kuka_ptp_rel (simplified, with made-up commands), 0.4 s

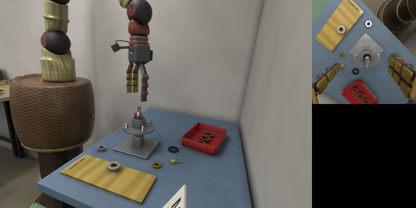R joints 35 12 26 98 0 44 -58, 472 -306 223, 0 0 -100, -39 92 0, 122. Torso joints 289. Base. Camera 522 -939 378, 3 96 -28, 100 -2 6

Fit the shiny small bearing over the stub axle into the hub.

PTP_REL {A1 8.30, A2 3.59, A3 -0.62, A4 -3.89, A5 0.51, A6 0.96, A7 -8.52}
GRIP(73.3)
